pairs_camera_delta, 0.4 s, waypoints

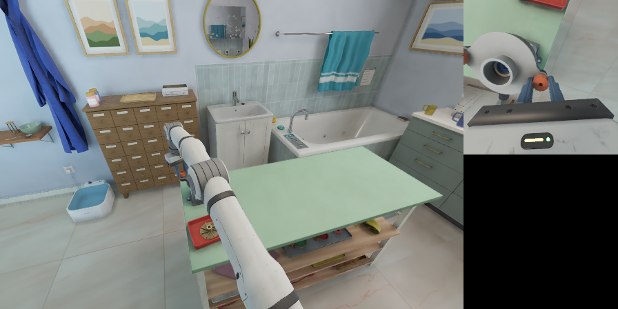R -236 88 947, 1 83 56, -76 37 -54, 29. Camera 1598, 0 -83 -55

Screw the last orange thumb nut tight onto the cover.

position x=+0 y=+0 z=+0 rotation rx=-0.1 ry=-1.7 rz=-1.1 grip=+13
